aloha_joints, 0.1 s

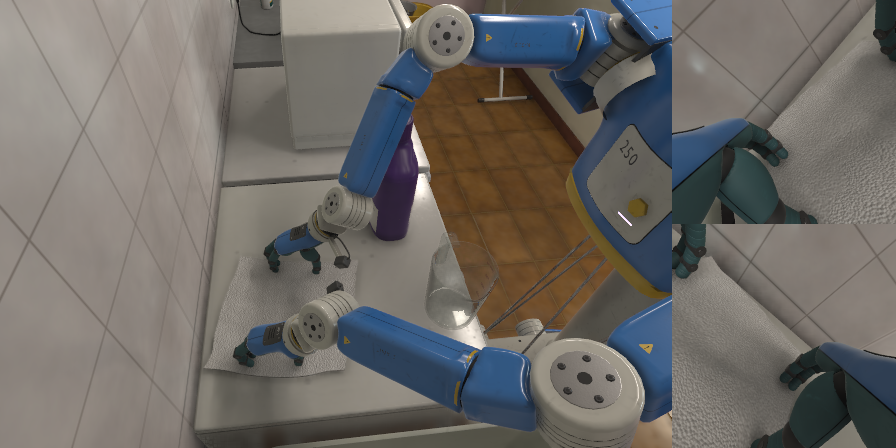R joints 98 25 -129 75 65 -41 106, 688 -89 18, 1 -5 -100, 98 -21 2, 72, tips 15 3 124, 21 90 126, 4 90 125. L joints 70 36 -82 64 57 -41 48, 735 112 18, 1 0 -100, -98 19 -2, 72, tips 15 -3 124, 21 -90 125, 4 -90 125. Torso joints 653. Base. Camera 653 447 763, -7 -66 -75, -99 10 0
[1.224, 0.632, -1.439, 1.112, 0.991, -0.708, 0.832, 0.75, 0.015, -0.003, 0.124, 0.021, -0.090, 0.125, 0.004, -0.090, 0.125, 1.714, 0.437, -2.252, 1.310, 1.130, -0.717, 1.856, 0.75, 0.015, 0.003, 0.124, 0.021, 0.090, 0.126, 0.004, 0.090, 0.125, 0.653, 0.000, 0.000, 0.000]

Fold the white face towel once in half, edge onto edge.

[1.219, 0.620, -1.439, 1.092, 0.995, -0.699, 0.822, 0.71, 0.015, -0.008, 0.124, 0.021, -0.086, 0.125, 0.004, -0.089, 0.125, 1.701, 0.429, -2.251, 1.293, 1.130, -0.713, 1.852, 0.67, 0.015, 0.010, 0.124, 0.021, 0.086, 0.126, 0.004, 0.087, 0.125, 0.653, 0.000, 0.000, 0.000]
